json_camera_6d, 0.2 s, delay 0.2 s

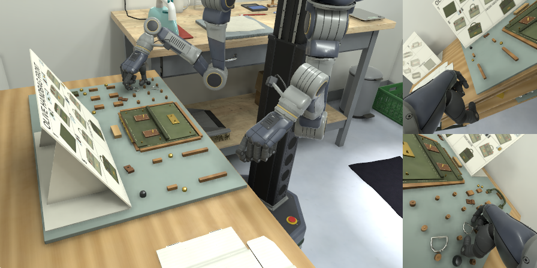R -250 -174 1386, -5 84 54, -60 41 -69, 22, tips 17 21 107, 17 72 108, 7 44 74, -10 40 66, -21 39 59. L 141 67 936, -4 84 55, 88 -23 42, 23, tips 17 -21 106, 17 -73 108, 6 -44 74, -10 -40 66, -21 -39 60. Base. Camera 640, 4 -84 -55
{"right": {"position": [-0.250, -0.174, 1.386], "rotation": [0.800, 0.358, -0.480, -0.597, 0.406, -0.692], "gripper": 0.022, "thumb": [0.017, 0.021, 0.107], "index": [0.017, 0.072, 0.108], "middle": [0.007, 0.044, 0.074], "ring": [-0.010, 0.040, 0.066], "little": [-0.021, 0.039, 0.059]}, "left": {"position": [0.141, 0.067, 0.936], "rotation": [-0.481, -0.494, 0.724, 0.876, -0.234, 0.422], "gripper": 0.023, "thumb": [0.017, -0.021, 0.106], "index": [0.017, -0.073, 0.108], "middle": [0.006, -0.044, 0.074], "ring": [-0.010, -0.040, 0.066], "little": [-0.021, -0.039, 0.060]}, "base": [0.000, 0.000, 0.000]}

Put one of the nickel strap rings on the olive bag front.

{"right": {"position": [-0.250, -0.166, 1.390], "rotation": [0.801, 0.356, -0.482, -0.597, 0.401, -0.695], "gripper": 0.022, "thumb": [0.016, 0.021, 0.107], "index": [0.016, 0.073, 0.108], "middle": [0.007, 0.044, 0.074], "ring": [-0.010, 0.040, 0.066], "little": [-0.021, 0.039, 0.059]}, "left": {"position": [0.141, 0.067, 0.936], "rotation": [-0.481, -0.494, 0.724, 0.876, -0.234, 0.422], "gripper": 0.023, "thumb": [0.017, -0.021, 0.106], "index": [0.017, -0.073, 0.108], "middle": [0.006, -0.044, 0.074], "ring": [-0.010, -0.040, 0.066], "little": [-0.021, -0.039, 0.060]}, "base": [0.000, 0.000, 0.000]}
